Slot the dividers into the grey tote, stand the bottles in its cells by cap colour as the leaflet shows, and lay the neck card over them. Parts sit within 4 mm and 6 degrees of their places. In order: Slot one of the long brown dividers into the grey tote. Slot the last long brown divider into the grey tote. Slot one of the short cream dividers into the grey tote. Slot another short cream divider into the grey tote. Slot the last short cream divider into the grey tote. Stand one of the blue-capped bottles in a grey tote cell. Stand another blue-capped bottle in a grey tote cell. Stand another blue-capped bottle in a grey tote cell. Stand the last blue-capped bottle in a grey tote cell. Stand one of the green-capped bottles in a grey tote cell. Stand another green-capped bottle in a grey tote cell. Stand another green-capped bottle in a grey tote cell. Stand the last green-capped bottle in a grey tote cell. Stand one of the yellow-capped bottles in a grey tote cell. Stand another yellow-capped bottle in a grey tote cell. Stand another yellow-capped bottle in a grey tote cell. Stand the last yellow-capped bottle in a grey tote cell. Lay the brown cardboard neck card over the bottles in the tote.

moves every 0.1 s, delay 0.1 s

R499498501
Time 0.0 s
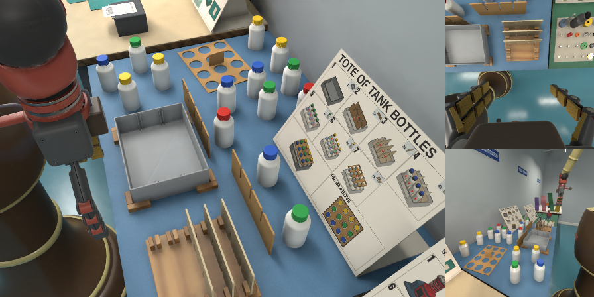C549 R453609329500600500533500405132e395463369

B503503500
B511511500
R499498502 B520520500
B528528500
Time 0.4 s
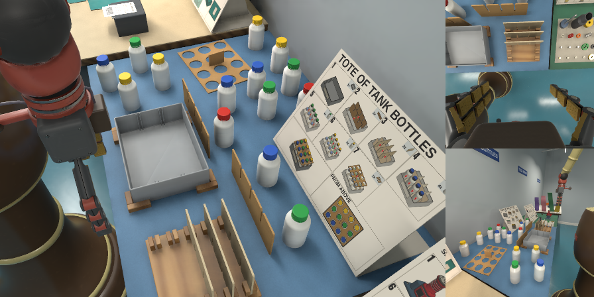C549 R455609334500600501533501405132e398463375

B532533501
R500499502 B532533501
B528528500
B520520500
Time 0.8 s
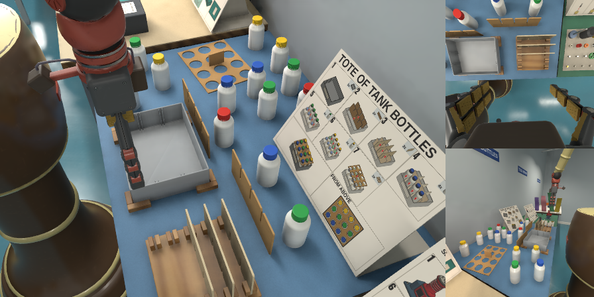C549 R464609353499600500533500406132e406463391

B510510500
hold
hold
hold
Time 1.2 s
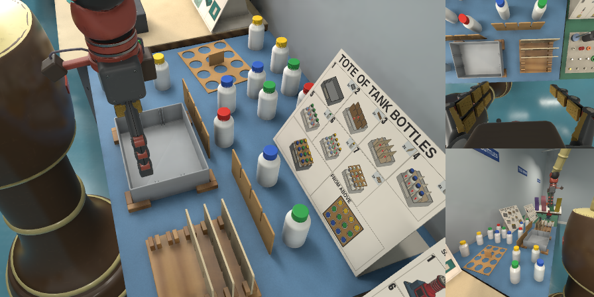C549 R465609354500600500533501405132e407463394

hold
hold
hold
hold
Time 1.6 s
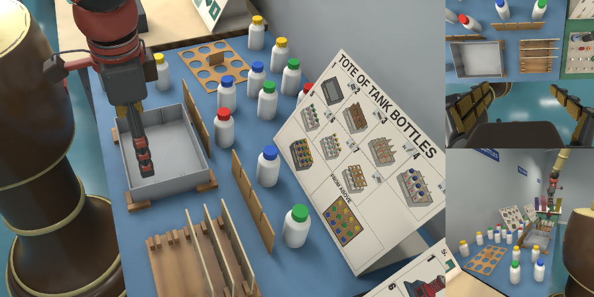C549 R466609355499600500533500406132e408463395

hold
R506505503500506500489
R515513508500512500475
R520518510500516500500
